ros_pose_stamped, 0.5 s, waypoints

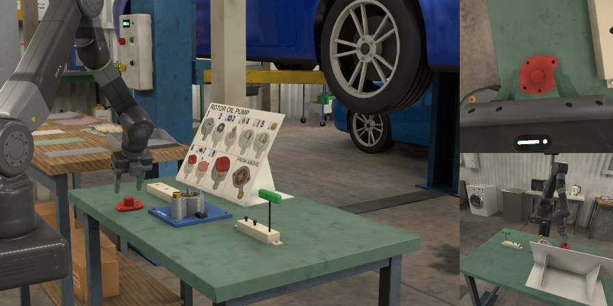R 480 332 863, 3 46 -89, 100 -6 0, 57. Base. Camera -172 -1338 1298, 51 84 -19, 86 -52 -1
pose: {position: {x: 0.4802, y: 0.3318, z: 0.8635}, orientation: {x: -0.707, y: -0.665, z: -0.176, w: 0.163}}
gripper: {position: 0.0566}
base: {forward: 0.0000, left: 0.0000, turn_left: 0.000}

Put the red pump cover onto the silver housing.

pose: {position: {x: 0.4802, y: 0.3297, z: 0.8271}, orientation: {x: -0.708, y: -0.664, z: -0.173, w: 0.166}}
base: {forward: 0.0000, left: 0.0001, turn_left: 0.000}
